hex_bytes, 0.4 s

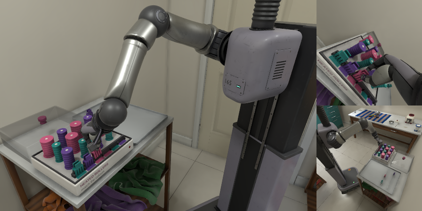R -203 411 528, -1 98 20, -85 -11 51, 3, tips 13 28 104, 13 49 106, 5 37 53, -8 36 47. Base. Camera 521, 0 45 89, 100 -1 0

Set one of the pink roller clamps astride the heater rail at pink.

7E27F585C80D907809FFF800800800800800800800800800800800800800800800
